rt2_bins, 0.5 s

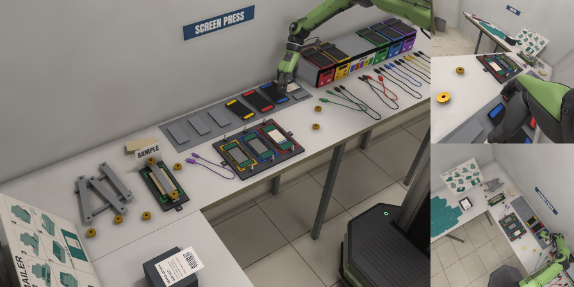R 264 -612 76, -3 9 -100, 92 38 1, 83, tips 15 -2 124, 24 95 125, 6 96 125, -10 40 66. Base. Camera 1258 428 1128, -37 -61 -70, -85 53 -1

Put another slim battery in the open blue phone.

0 87 99 102 127 129 62 34 128 128 128 128 128 128 128 128 128 128 128 128 128 128 128
